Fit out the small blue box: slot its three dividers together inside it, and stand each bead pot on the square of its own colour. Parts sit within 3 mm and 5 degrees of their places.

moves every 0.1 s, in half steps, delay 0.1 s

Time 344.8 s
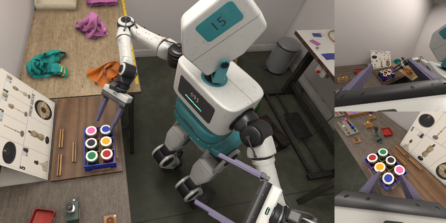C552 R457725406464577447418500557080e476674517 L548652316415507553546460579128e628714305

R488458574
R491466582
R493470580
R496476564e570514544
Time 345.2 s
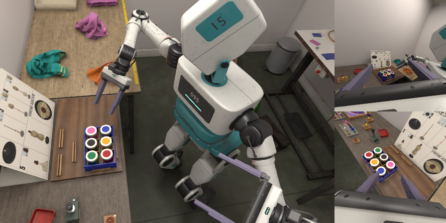C552 R455716424464577447418500557080e494674533 L548651316415507553546460579128e628714305

R500484544e548514526
R500492522e524510510
hold
hold
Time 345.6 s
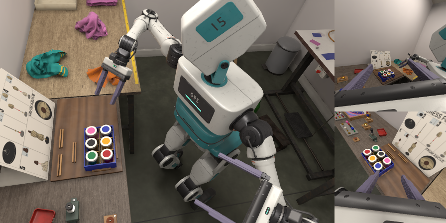C552 R455714430464576447417500556080e500677536 L548651316415507553546460579128e628713305

hold
hold
hold
hold
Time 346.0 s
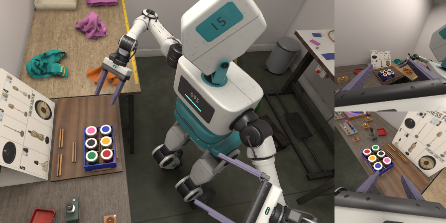C552 R455714430464577447418500557080e500676536 L548651316415507553546460579128e628714305

hold
hold
hold
hold
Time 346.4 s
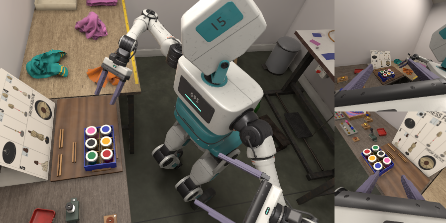C552 R455714430464577447418500557080e500676536 L548651316415507553546460579128e628714305

done
